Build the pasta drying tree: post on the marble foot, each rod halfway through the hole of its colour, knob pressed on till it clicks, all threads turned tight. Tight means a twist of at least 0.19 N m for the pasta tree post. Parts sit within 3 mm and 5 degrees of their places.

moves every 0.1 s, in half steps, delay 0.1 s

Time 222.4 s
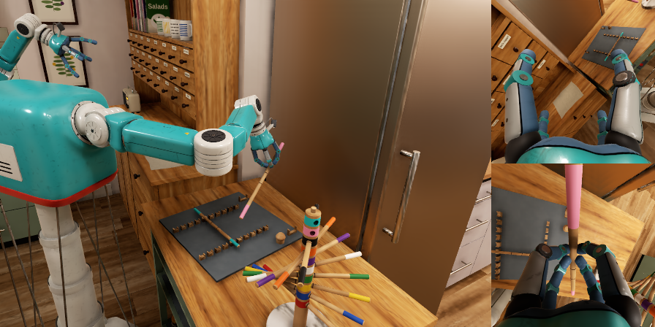C524 R524614510539592507523498403013t500487622i514500623m500513623r487500623e480572437 L345541589583555510521485403126t500573623i573500623m500427623r427500623e249560599

R530480446455448483500
R536494434452462479500
R540508423452480476500
R537516423459496475500
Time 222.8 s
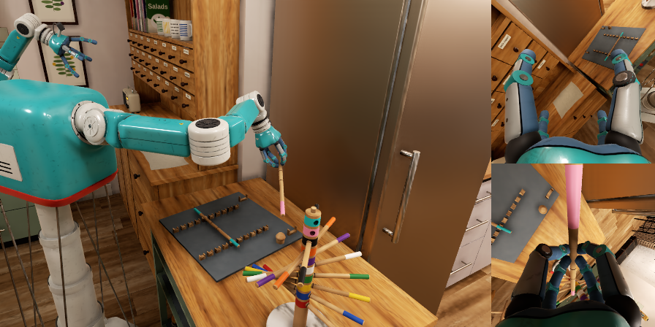C524 R532611496551585492551462423013t500487622i514500623m500513623r487500623e478566432 L345541589583555510521485403126t500573623i573500623m500427623r427500623e249560599

R530516430469506478500
R521512445481508484500
R511504464490506493500
R503500480
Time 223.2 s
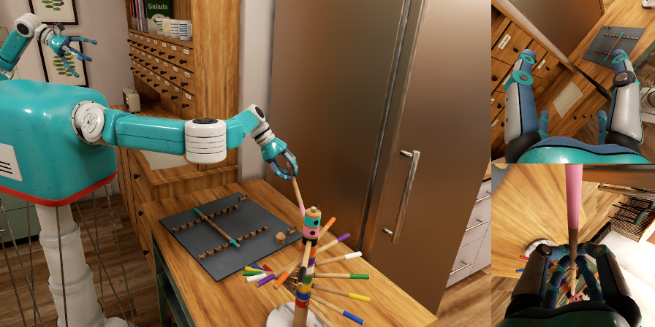C524 R538614483562575475543442431013t500487622i514500623m500513623r487500623e477566430 L345541589583555510521485403126t500573623i573500623m500427623r427500623e249560599

R501498492499500498500
hold
hold
R501494492m499475482
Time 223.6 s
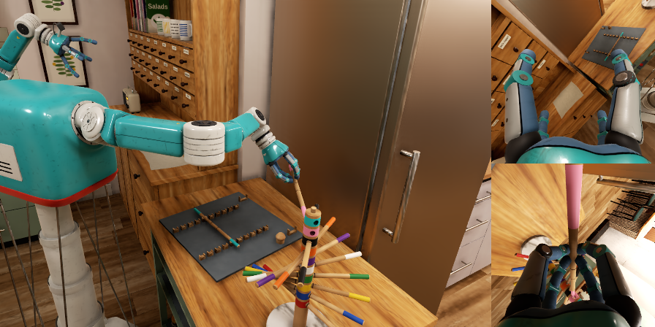C524 R538614481562573473542440432013t500487622i514500623m500513623r487500623e476567429 L345541589583555510521485403126t500573623i573500623m500427623r427500623e249560599

R504492485
R505492479
R503492478
R501494482
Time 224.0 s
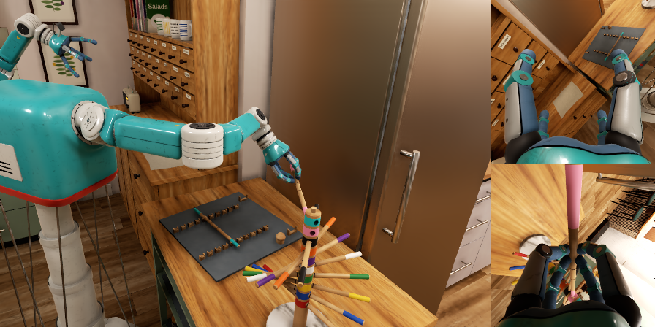C524 R539613478562574473542440432013t500487622i514500623m500513623r487500623e475568426 L345541589583555510521485403126t500573623i573500623m500427623r427500623e249560599

R499498486
hold
R500496497
hold
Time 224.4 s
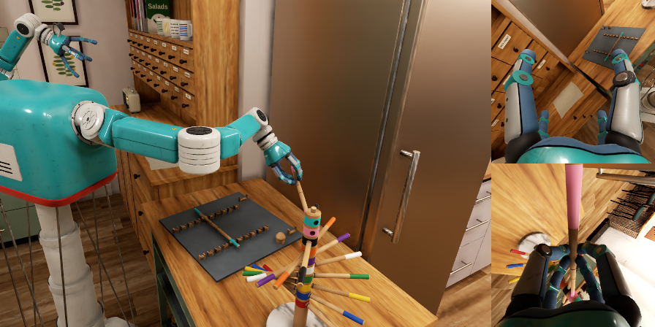C524 R539613475562574473542440432013t500487622i514500623m500513623r487500623e474569425 L345541589583555510521485403126t500573623i573500623m500427623r427500623e249560599

hold
R499498498
Rt500515492i478500487m499475482r526500481
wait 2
R498498494
R496498491
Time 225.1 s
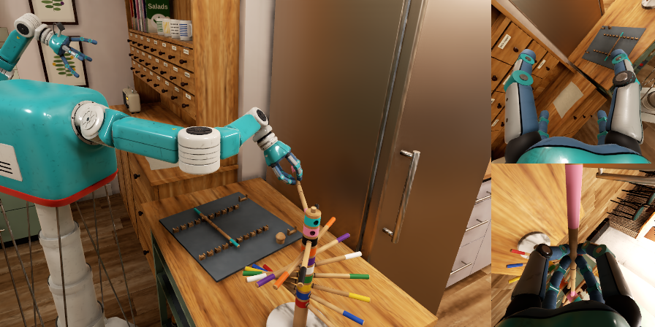C524 R539613475562574473542440432013t500487623i514500623m500513623r487500623e474570424 L345541589583555510521485403126t500573623i573500623m500427623r427500623e249560599

R496500485
R498498484
R498498484
R500498487
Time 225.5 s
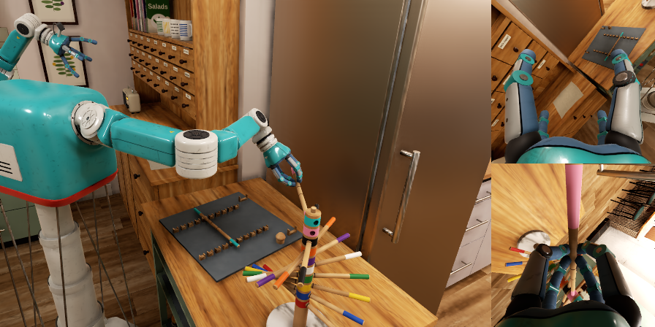C524 R539613472562574473542440432013t500487623i514500623m500513623r487500623e472571422 L345541589583555510521485403126t500573623i573500623m500427623r427500623e249560599

R500498493
Rm499475481
hold
hold
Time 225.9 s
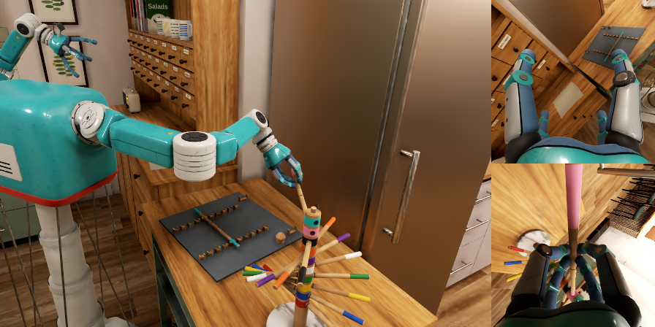C524 R539613471562574473542440432013t500487623i514500623m500513623r487500623e472572421 L345541589583555510521485403126t500573623i573500623m500427623r427500623e249560599

R501496494
R500496487
R498498474
R499498461
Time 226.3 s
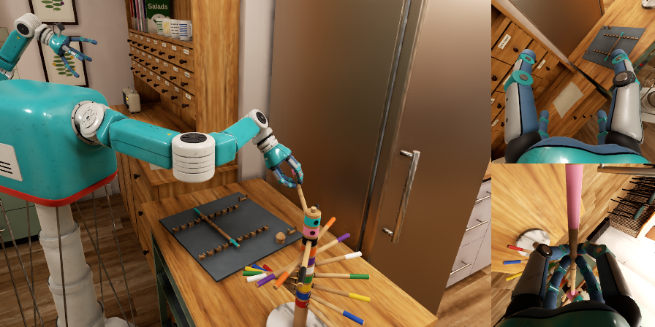C524 R539613468562574473542440432013t500487623i514500623m500513623r487500623e470573419 L345541589583555510521485403126t500573623i573500623m500427623r427500623e249560599

R500498446
R500498433
R500498426
R500498426
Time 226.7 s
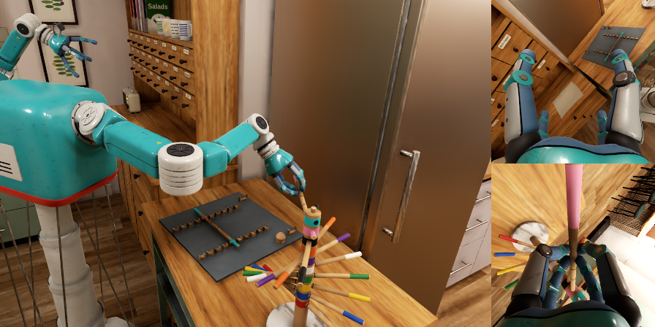C524 R539613457562574474542440432013t500487623i514500623m500513623r487500623e465576413 L345541589583555510521485403126t500573623i573500623m500427623r427500623e249560599

R500498426i479500488m499474481r526500480
R500498426e455538466
R499498428e461536474
R501498434e465520476
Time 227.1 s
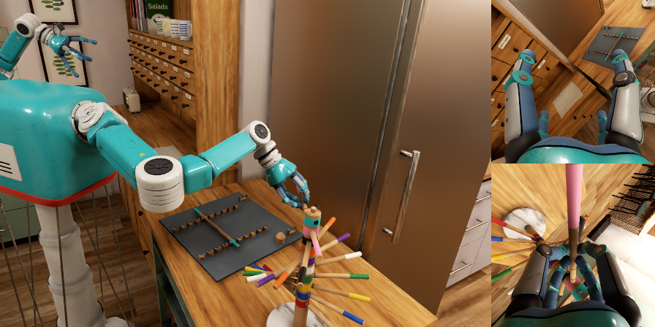C524 R538613441562574474542440432013t500487623i514500623m500513623r487500623e456581405 L345541589583555510521485403126t500573623i573500623m500427623r427500623e249560599

R500498450e476512485
R498498467e480516490
R499496486
hold
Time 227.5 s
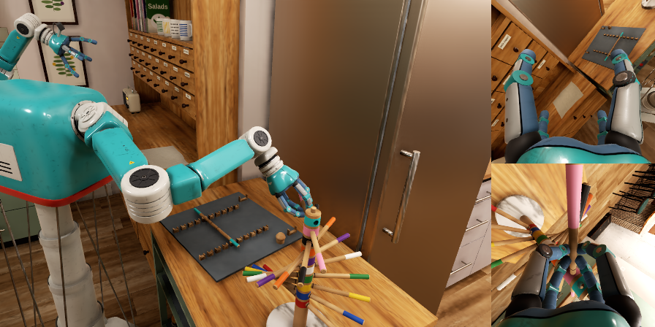C524 R538613431562574474542440432013t500487623i514500623m500513623r487500623e450585401 L345541589583555510521485403126t500573623i573500623m500427623r427500623e249560599

R500498500
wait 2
R500498493
R500498487
R499498486
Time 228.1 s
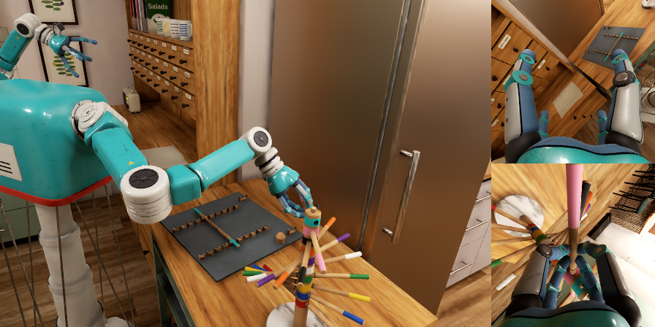C524 R539613430562574473542440432013t500487623i514500623m500513623r487500623e449585400 L345541589583555510521485403126t500573623i573500623m500427623r427500623e248560599

R499498486
hold
Rm499474481
Rm499474481
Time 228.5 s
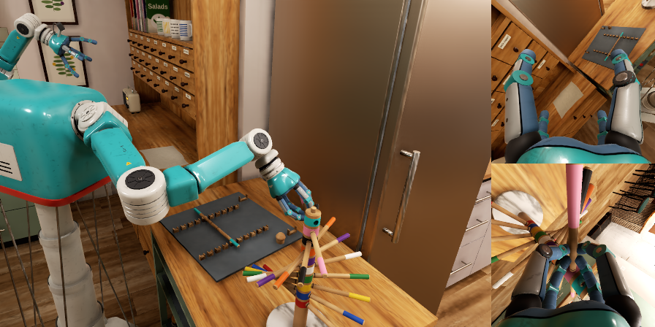C524 R539613428562574473542440432013t500487623i514500623m500513623r487500623e448585400 L345541589583555510521485403126t500573623i573500623m500427623r427500623e248560599

Rm499474481r527500480
Rt500511494i484500492m499479486r521500486
Rt500504498i494500498m500492496r508500496
Rt500499500i501500500m500501500r499500500
Rt500498500i502500500m500502500r498500500
Rt500497500i503500499m500504500r496500500
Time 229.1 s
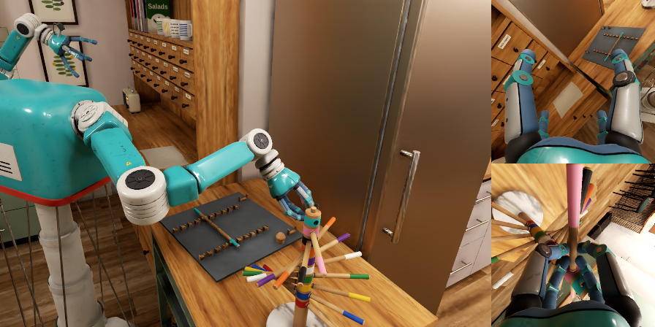C524 R539613428562574473542440432016t500484623i516500624m500514623r486500623e448585400 L345541589583555510521485403126t500573623i573500623m500427623r427500623e248560599

Rt500496499i504500499m500505500r495500500
Rt500490499i510500499m500511500r488500500
Rt500491500r490500500
Ri507500500r493500500
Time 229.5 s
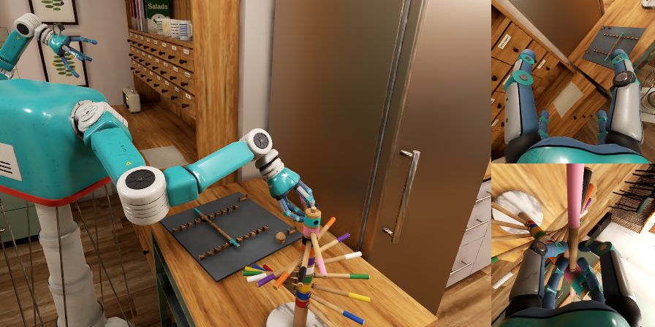C524 R539613428562574473542440432029t500478622i521500623m500521623r479500623e448585400 L345541589583555510521485403126t500573623i573500623m500427623r427500623e248560599

Rt500498501i503500501
hold
hold
R494492499t500505500i495500500m500496500r504500500e498510501
R488486504501500502500t500506500e497518502
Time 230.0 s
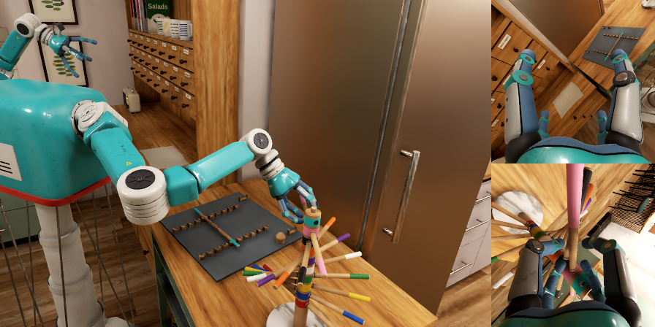C524 R539613428562574473542440432038t500474623i526500623m500526623r474500623e448586400 L345541589583555510521485403126t500573623i573500623m500427623r427500623e248560599

R476480518504498505500i495500500e499520506
R465478536504494509500t500502499i497500499e504508505
R450482560505488516500t500507497i489500496m500490497r510500497e508498504
R441488578505482521500t500500499i499500500m500498500r502500500
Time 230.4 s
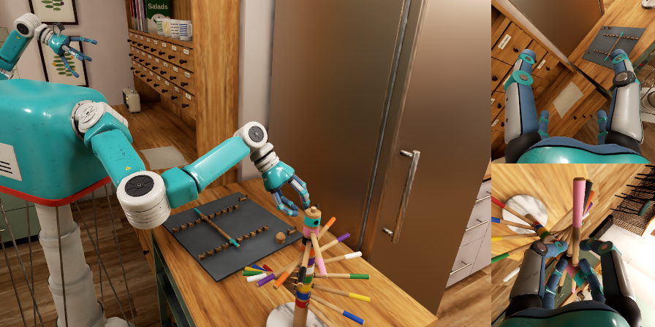C524 R532610434559577477547444432029t500480623i521500623m500522623r478500623e449588401 L345541589583555510521485403126t500573623i573500623m500427623r427500623e248560599

R437500594508480524500t500499501
R435512600509478523500
R433522602509476518500m500502501r498500501e522496516
R435532600508476514500e522496516
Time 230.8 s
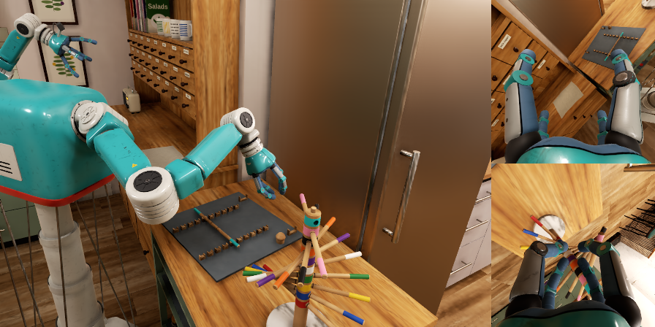C524 R518611455548587491566457438026t500480623i520500623m500519622r481500623e454587404 L345541589583555510521485403126t500573623i573500623m500427623r427500623e248560599

R437540596507476510500e521506519
R439546595508476507500
R439552595508478504500
R440558594507478502500
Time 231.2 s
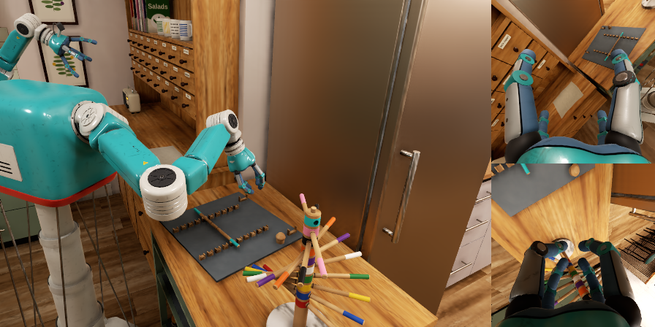C524 R504621477543590503578465449027t500480623i520500623m500520623r480500623e459588409 L345541589583555510521485403126t500573623i573500623m500427623r427500623e249560599

R442564590504480502500
R444566586501480504500e539518553
R446570585499482506500e540528565
R446574585498484507500e539538573
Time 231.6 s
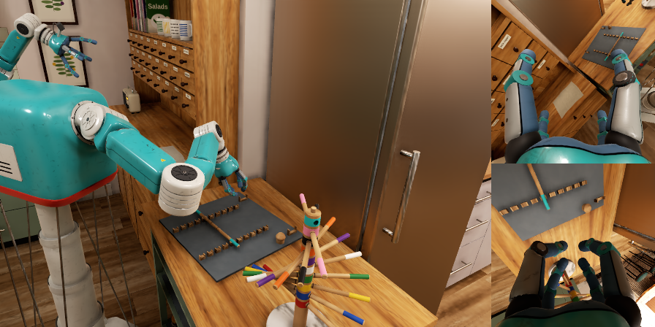C524 R493633494541591510585467459027t500480623i520500623m500520623r480500623e465590417 L345541589583555510521485403126t500573623i573500623m500427623r427500623e248560599

R446578582493486510500e534552587
R448580581488486511500e523568598
R448582581484488512500e511578606
R448582581481490514500e499578613
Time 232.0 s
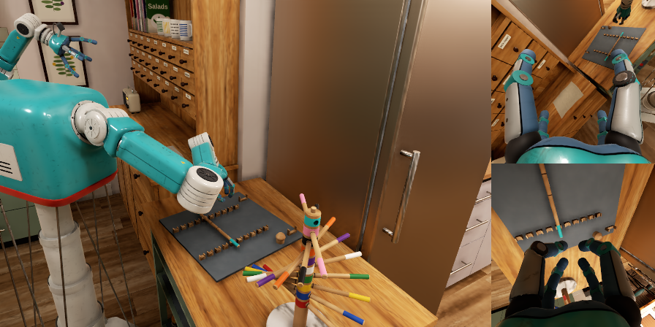C524 R480653515533594508591470472027t500480623i520500623m500520623r480500623e473606442 L345541589583555510522485403126t500573623i573500623m500427623r427500623e248560599

R446582582475490516500e496564622
R448582581470490517500e498538628
R455580571472492516500e488530618
R464576559475494513500e481526601
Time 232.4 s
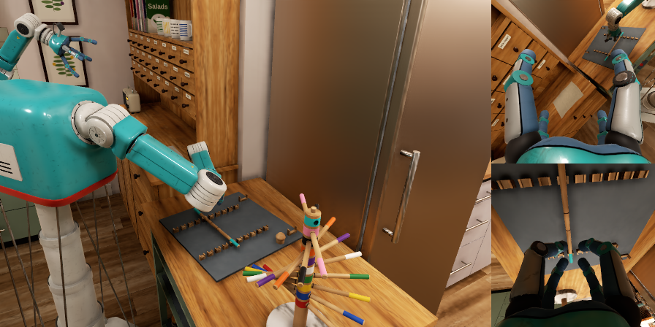C524 R469671532522597491596477484027t500480623i520500623m500520623r480500623e472616469 L345541589583555510522485404126t500573623i573500623m500427623r427500623e248560599

R473564540483496510500e484514576
R485550524489498506500
R492534509
R497520502
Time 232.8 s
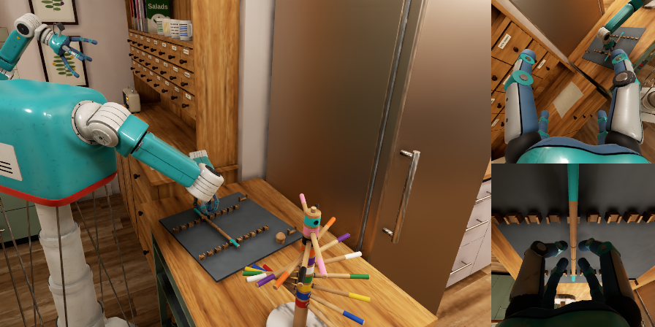C524 R464685540517596479598481489027t500480623i520500623m500520623r480500623e468619481 L345541589583555510521485403126t500573623i573500623m500427623r427500623e248560599

hold
R500500497
hold
hold
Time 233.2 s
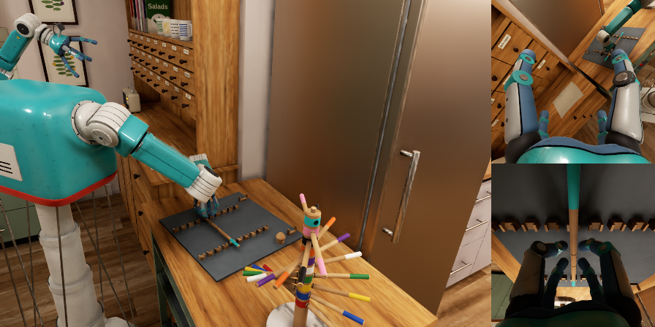C524 R464687540517596480598481489027t500480623i520500623m500520623r480500623e468620481 L345541589583555510521485403126t500573623i573500623m500427623r427500623e248560599

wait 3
R499504498
R500510500
R500518500
R501522502
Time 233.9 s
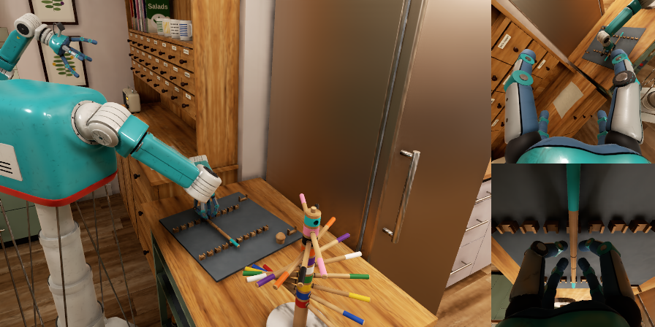C524 R464689540516596479598481489027t500480623i520500623m500520623r480500623e467620482 L345541589583555510521485403126t500573623i573500623m500427623r427500623e248560599

R500520500
R500514500500498500500
hold
R500500500
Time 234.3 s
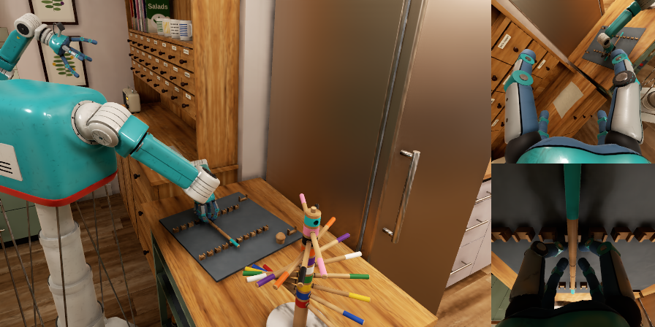C524 R464693541517596480598481490027t500480623i519500623m500520623r480500623e466621482 L345541589583555510521485403126t500573623i573500623m500427623r427500623e248560599

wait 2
Ri502500501
hold
Ri503500501
hold
Rt500505500i498500501m500496500r504500500
Rt500506500i496500501r505500500
Rt500506500i496500500m500495500r505500500
Rt500501500i494500500m500495500r505500500
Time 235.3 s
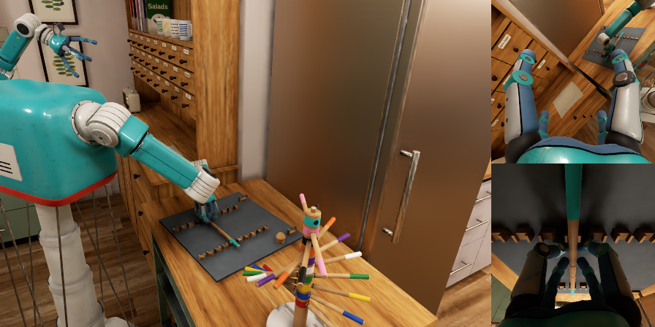C524 R464693541517596480598481490020t500484624i517500624m500517623r484500623e466621482 L345541589583555510521485403126t500573623i573500623m500427623r427500623e248560599

Ri499500499m500495500r505500500
Rm500495500r503500500
Rt500506497i493500496m500495497r506500497
Rt500514493i482500491m500486491r515500491
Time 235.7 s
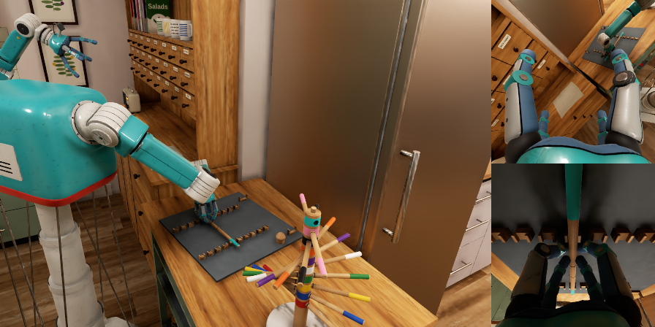C524 R465693540517596479598481490017t500484624i516500623m500514624r486500624e466621482 L345541589583555510521485403126t500573623i573500623m500427623r427500623e248560599

Rt500519489i474500485m500478485r524500484
Rt500519490i474500484m500477485r524500484
Rm500476485
Rt500517490r524500483
hold
Ri476500485m500476484
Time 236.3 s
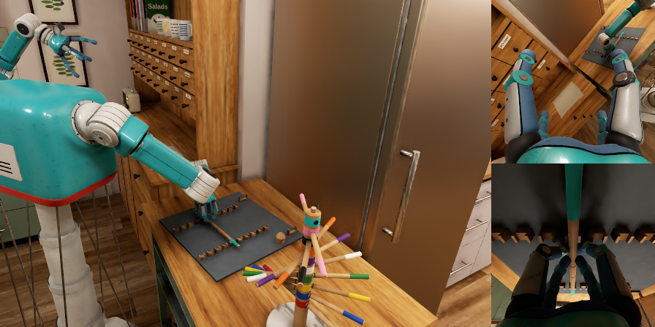C524 R465693541517596479598481490013t500487623i513500623m500513623r487500623e466621482 L345541589583555510521485403126t500573623i573500623m500427623r427500623e248560599

hold
R499496498
R499490498
R499480498
R500464497503500500500
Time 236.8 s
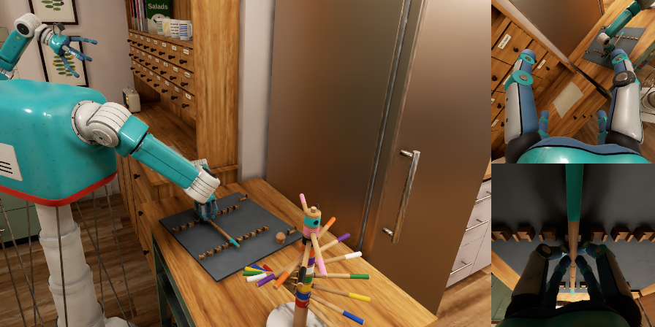C524 R464691540517596480598481490013t500487623i514500623m500513622r487500623e467621482 L345541589583555510521485403126t500573623i573500623m500427623r427500623e248560599

R505444494504502499500
R510422487508502497500
R514402482512500493500e532466459
R515388476517500492500e533458451
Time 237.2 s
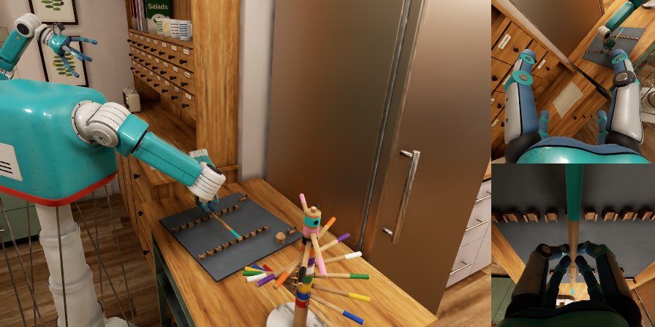C524 R466676539519597486597479488013t500487623i514500623m500513622r487500623e473615476 L345541589583555510521485403126t500573623i573500623m500427623r427500623e248560599

R517380472520502493500e535448447
R523376471520502493500e538430447
R525376469518502491500e542410449
R523378468518504491500
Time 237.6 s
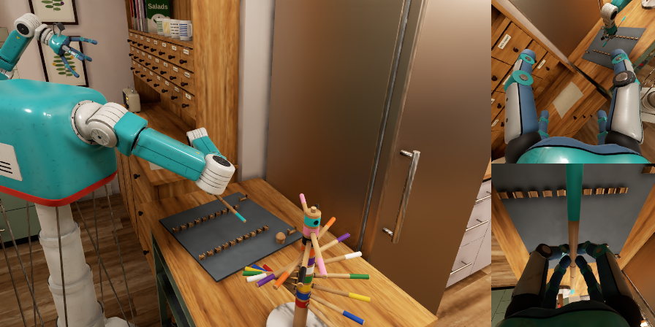C524 R471653534523597498596477484013t500487623i514500623m500513622r487500623e479605467 L345541589583555510521485403126t500573623i573500623m500427623r427500623e248560599

R522380469518504491500
R525380467517504492500
R528382464517504492500
R530394463515504494500e494404432
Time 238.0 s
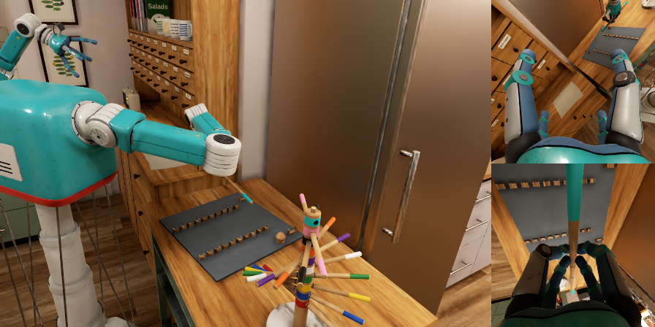C524 R477623526530594513593473477013t500487623i514500623m500513622r487500623e484579451 L345541589583555510521485403126t500573623i573500623m500427623r427500623e249560599

R529406461512506493500e485420436 Le500500500
R530418460511506494500e482458441 Le500502500
R539430456508508494500e481504447 Le500502500
R548440447506512495500e480532450
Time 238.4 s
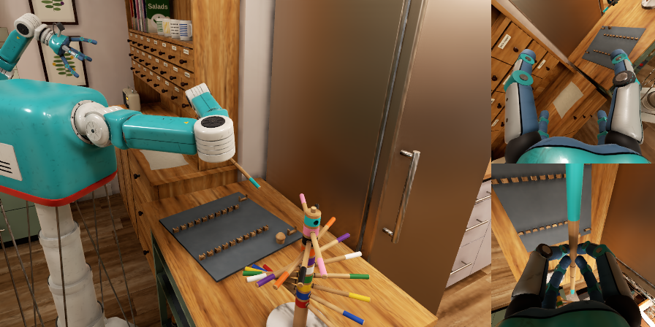C524 R483607519534592518592472471013t500487623i514500623m500513622r487500623e482568441 L345541589583554510521485403126t500573623i573500623m500427623r427500623e249560599

R557456433502518496500e477526452
R570472420495522494500e473506443
R577492413486524495500e474496452
R581506410480524497500e477486459
